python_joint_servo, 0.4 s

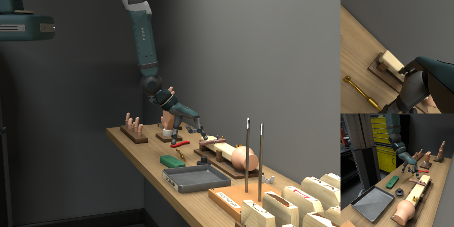R joints -1 82 89 -34 -10, 624 22 68, 10 -10 -99, 98 16 9, 69, tips 16 -10 123, 16 104 124, 7 43 74. Torso joints 935. Camera 500 -1537 458, 3 98 -19, 100 -4 0
arm.servo_j([-0.022, 1.428, 1.558, -0.587, -0.174])
arm.gripper.move(0.069)
arm.move_thumb(0.016, -0.010, 0.123)
arm.move_index(0.016, 0.104, 0.124)
arm.move_middle(0.007, 0.043, 0.074)
torso.move(0.935)

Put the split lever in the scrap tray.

arm.servo_j([-0.005, 1.372, 1.552, -0.751, -0.353])
arm.gripper.move(0.070)
arm.move_thumb(0.016, -0.012, 0.123)
arm.move_index(0.015, 0.106, 0.123)
arm.move_middle(0.007, 0.044, 0.074)
